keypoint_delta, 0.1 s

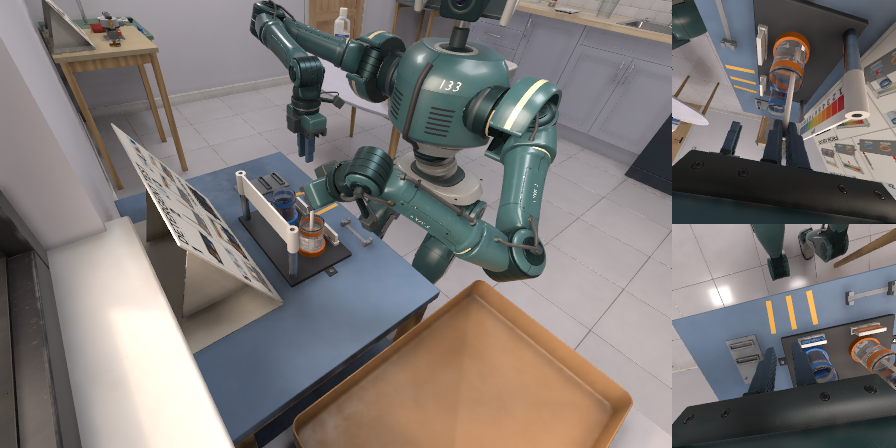R -50 454 770, 0 100 0, 60 0 -80, 22. L -21 421 546, -43 70 57, -79 0 -61, 7. Base. Camera 599, 4 67 74, 100 -7 0

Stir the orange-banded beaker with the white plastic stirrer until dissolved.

R500500500 L481500520505500503494500495 B500500500
